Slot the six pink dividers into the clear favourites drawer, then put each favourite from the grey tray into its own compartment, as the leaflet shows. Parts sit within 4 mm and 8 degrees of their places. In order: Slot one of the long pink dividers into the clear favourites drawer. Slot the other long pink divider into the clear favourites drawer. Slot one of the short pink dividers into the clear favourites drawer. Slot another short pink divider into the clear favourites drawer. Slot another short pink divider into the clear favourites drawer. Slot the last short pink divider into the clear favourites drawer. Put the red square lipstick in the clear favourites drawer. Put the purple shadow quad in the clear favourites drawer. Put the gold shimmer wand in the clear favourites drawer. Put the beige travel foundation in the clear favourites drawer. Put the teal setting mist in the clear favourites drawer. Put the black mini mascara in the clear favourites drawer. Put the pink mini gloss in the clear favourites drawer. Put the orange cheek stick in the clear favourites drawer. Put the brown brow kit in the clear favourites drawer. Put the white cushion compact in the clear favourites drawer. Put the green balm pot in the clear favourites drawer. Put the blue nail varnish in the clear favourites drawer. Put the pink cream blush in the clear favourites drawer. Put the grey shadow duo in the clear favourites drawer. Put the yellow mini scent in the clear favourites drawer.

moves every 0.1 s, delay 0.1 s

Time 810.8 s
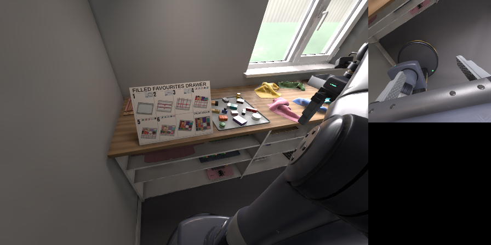C540 R604559321501600500600499502110e547529266

hold
R500499500
R500496500e500496500
R500491500e500491500
R500487500e500487500
R500485500e500484500
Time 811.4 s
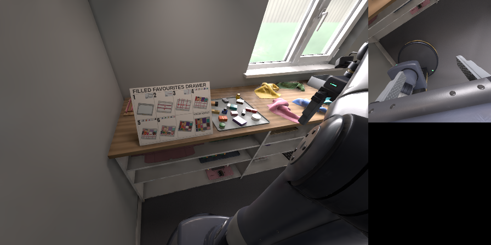C540 R604559321501600500600499502110e547529266

R500481500e500481500
R500477500e500479500
R500474500e501479501
R500475500e501479501
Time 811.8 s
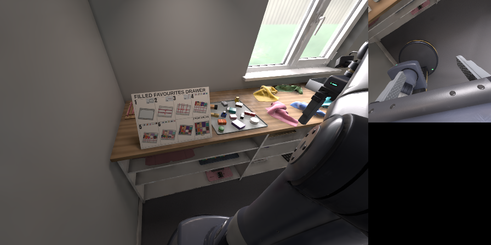C540 R604558321501600500600499502110e547529266

R500477499e500479500
R500479499e500479500
R500479500e500479500
R500480500e500480500
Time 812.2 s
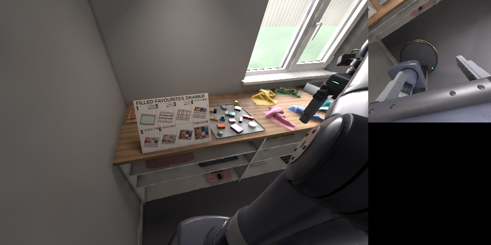C540 R604557321501600500600499502110e548529266

R500479500e500480500
R500478500e499479500
R500478500e500479500
R500478500e499479499
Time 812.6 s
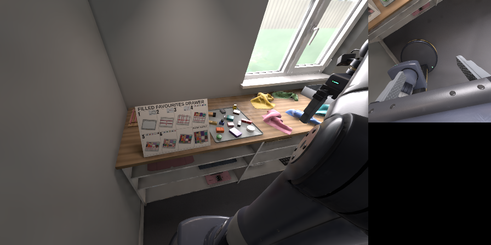C540 R604557321501600500600499502110e548529266

R500479500e500479500
R500479500e499479499
R500478500e499479499
R500478499e500478500
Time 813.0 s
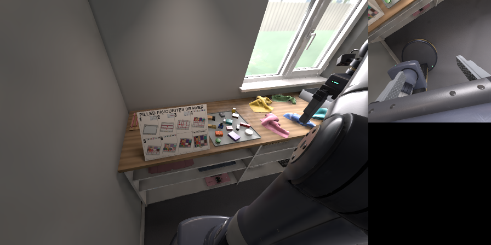C540 R604557321501600500600499502110e548529266

R500479499e500479500
R500479500e500479500
R500479500e500479500
R500479500e500479500
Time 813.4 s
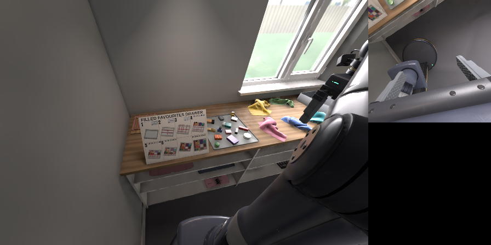C540 R604557321501600500600499502110e548529266

R500479500e500479500
R500479500e500479500
R500478500e500479500
R500477500e500478500
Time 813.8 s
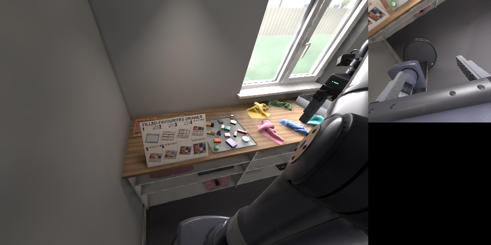C540 R604557321501600500600499502110e548528266

R500478500e500478500
R500479500e500479500
R500479499e500479500
R500481499e499479499
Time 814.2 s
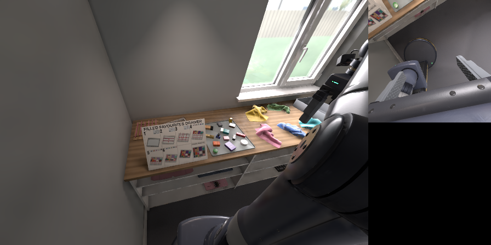C540 R604557321501600500600499502110e548529266

R500484500e498479498
R500488500e498484499
R500493500e499491499
R499497500
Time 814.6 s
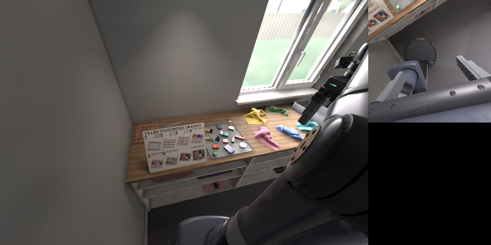C540 R604559321501600500600499502110e547529266

hold
hold
hold
hold
B502501502
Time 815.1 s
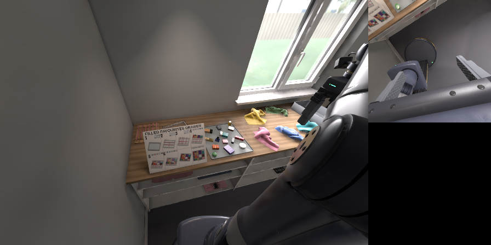C540 R604559321501600500600499502110e547529266

B509506508
B520512518
B530519527
B538525535
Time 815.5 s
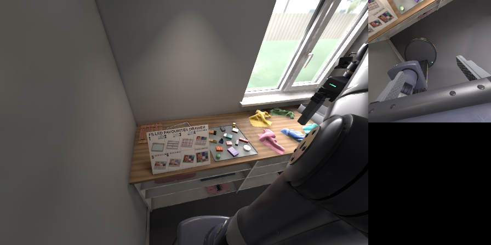C540 R604559321501600500600499502110e548529265

B545530541
B549533546
B552535549
R499499500 B551534547
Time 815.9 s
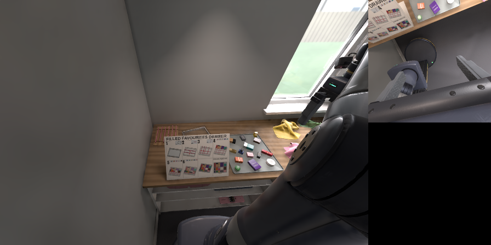C540 R604559321501600500600499502110e549529263

B549533545
B544530542
B537524535
B528518526
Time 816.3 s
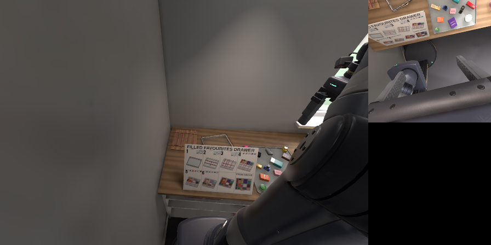C540 R604559321501600499600499502110e549529263

B519512517
B508505508
hold
hold
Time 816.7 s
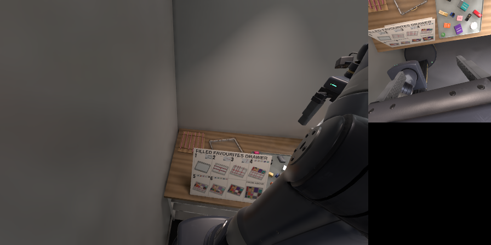C540 R604559321501600499600499502110e547529265

hold
hold
hold
hold
R495508507500500500460
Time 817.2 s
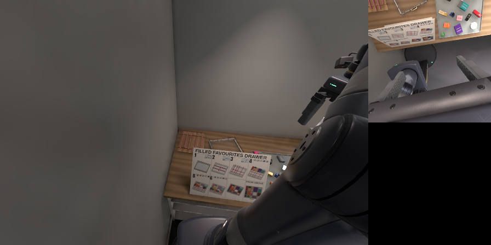C540 R604559321501600500600499502110e547529266

R490517515500501500460
R484527524500501500460
R479535531500502500460
R477538534500502500460
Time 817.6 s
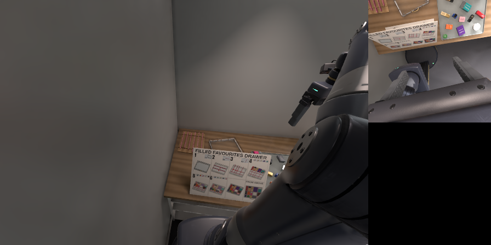C540 R600566327501600499600499501091e546529266

R476539535500502501460
R477539535501502501460
R476540535501502500460
R476539534501502500463
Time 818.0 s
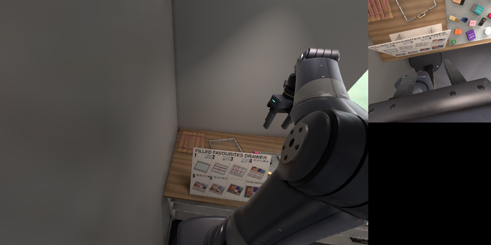C540 R589584342501600499600499498055e547529270

R476540535
R477539535501502501500
R477539535
R477540535500502500500
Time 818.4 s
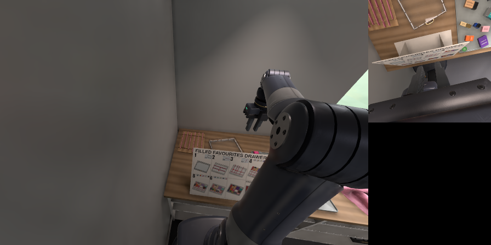C540 R577603359501600500600499495018e549532283

R477540534500502500500
R476540535501502500500
R477539535501502500500
R477539535501502501500
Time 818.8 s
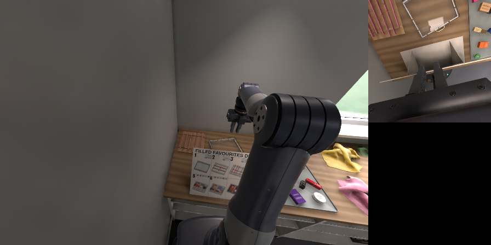C540 R567619373501600499600499493018e549536294

R477540535501502501500
R477540535501502500500
R477540535
R477539535501502500500
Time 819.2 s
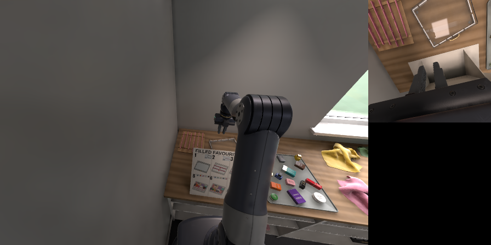C540 R557637388501600499599499490018e547545311

R477540535
R477540535501502501500
R477539535
R477539535501502500500
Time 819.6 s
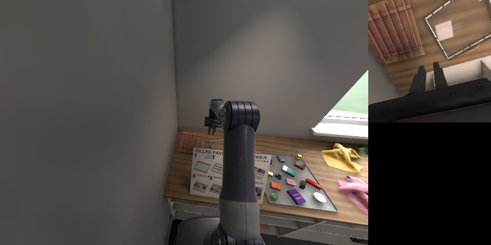C540 R546655403500600500599500487018e544559327

R477539534501502500500
R478538533
R480535531501501500500
R485527524501502500500
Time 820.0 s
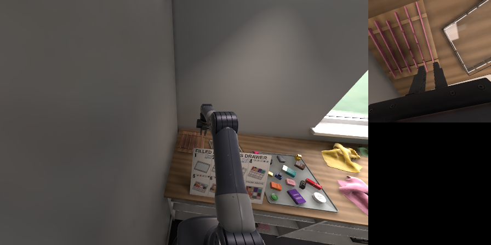C540 R535672418500600500599500485018e538579341

R491517515
R496507507
R499502502
hold
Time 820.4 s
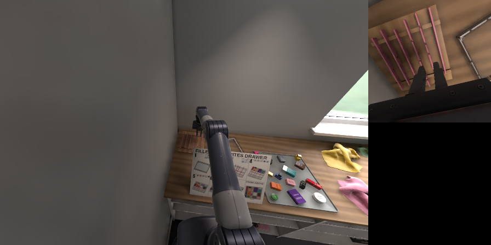C540 R530681425500600500599500483018e536593346

hold
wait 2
R501498499
hold
R501498499
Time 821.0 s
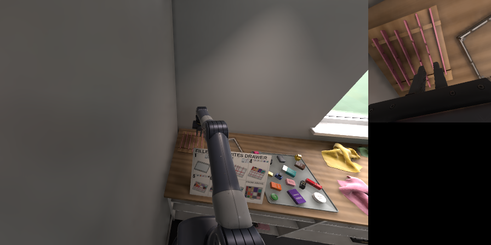C540 R530681426500600500599500483018e536593346

hold
R501499499
hold
R501504499
R500513499
R500521499
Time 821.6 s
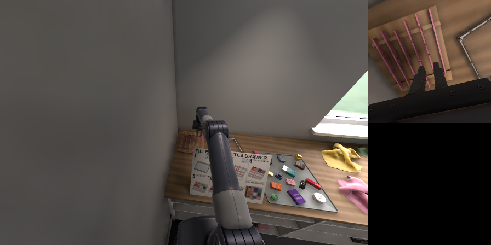C540 R530682426500600500599500483018e536595346

R500526499
R500526499
R500525499
R500522499
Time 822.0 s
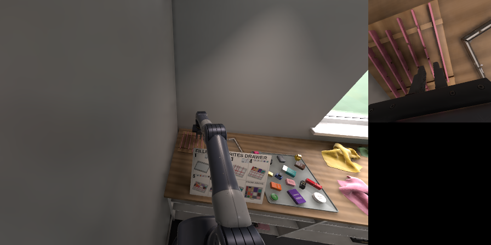C540 R530692426500600500599500483018e536600348

R500517499
R500514499
R501512499
R501509499
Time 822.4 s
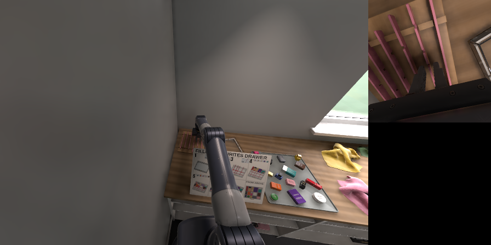C540 R530701426500600500599500484018e535606349

hold
hold
R500499499500500500482
hold
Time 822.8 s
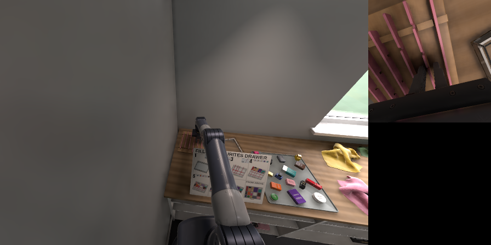C540 R530703426500600500599500484018e536608349

hold
hold
hold
hold
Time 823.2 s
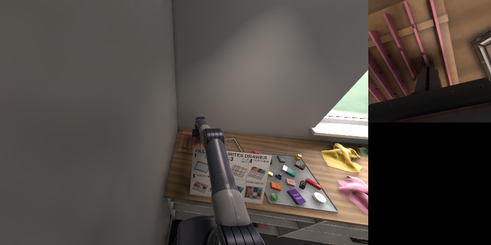C540 R530703426500600500599500484003e535608349

R501488499
R501477499
R502469499500499500500
R505467497500495500500
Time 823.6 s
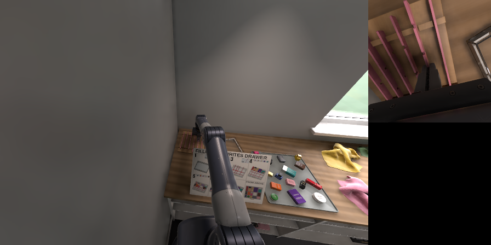C540 R530697426500600500599500484003e536604349

R518471494500485500500
R531480490500475500500
R539488489500468500500
R540494488500465500500
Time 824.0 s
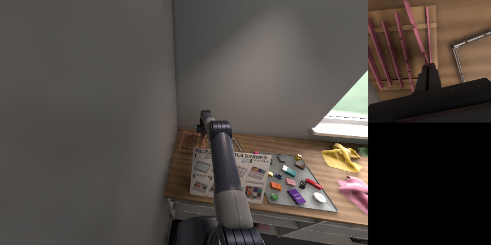C540 R542686423500600501598500518003e542591346

R541497487500465500500
R542497487501465500500
R541497488501465499500
R540497488500465499500
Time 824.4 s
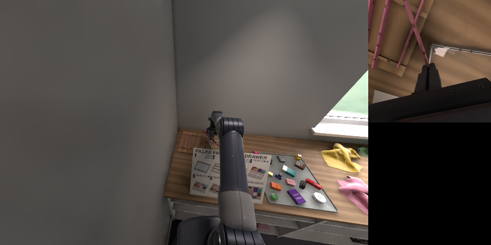C540 R560685418500600501575499566003e551586343

R541496487500465499500
R541497487500465499500
R539497488500466499500
R536498489500469500500
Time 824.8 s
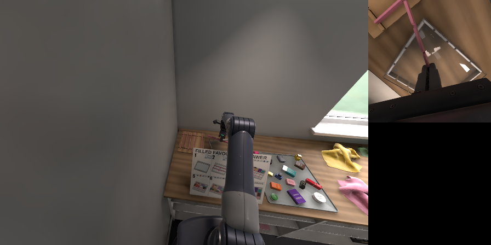C540 R576684413501600500537499593003e558584341

R525502492501478500500
R514507495501487500500
R506505497500494499500
R502501499
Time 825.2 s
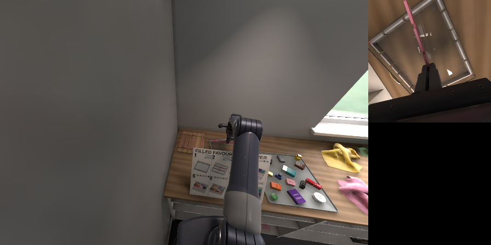C540 R585686411500600501509499600003e565585340

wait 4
R499499499
hold
R499499499
hold
hold
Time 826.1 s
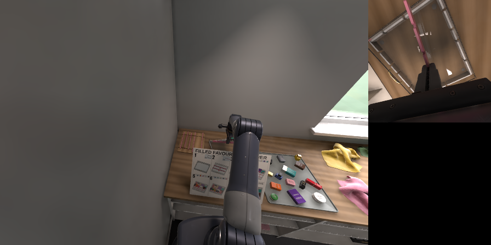C540 R585686411501600501508499600003e565585340

R500509499
R499518499500499501500
R499521498
R500519498500499500500
R500515499500496499500
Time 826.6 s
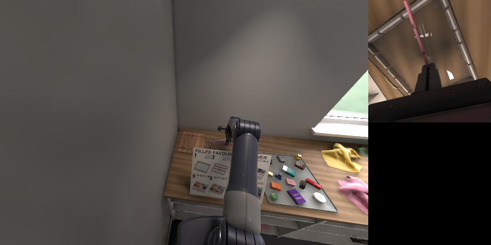C540 R585693410500600500507500600003e565590342

R500509500500492500500
R500505499500489500500
R500503499501487500500
R499503499501489500500
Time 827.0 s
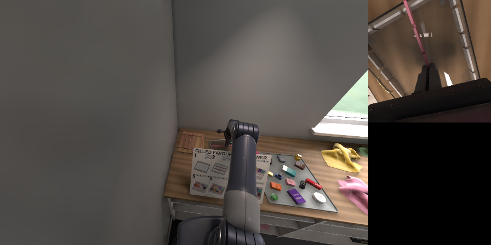C540 R585697410500600500497500600003e566592342

R499504499500493500500
R499505499
R499506499500499500500
R499508499
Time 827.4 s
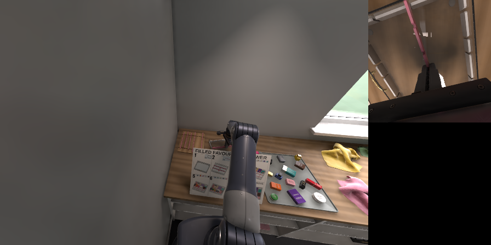C540 R585699410500600500485500599003e566594343

R500510499
R500509499
R500507499
R500504499
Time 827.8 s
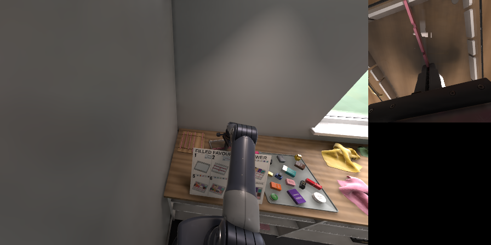C540 R585703410500600500485500599003e566596343

hold
hold
R499503499500500500510
hold
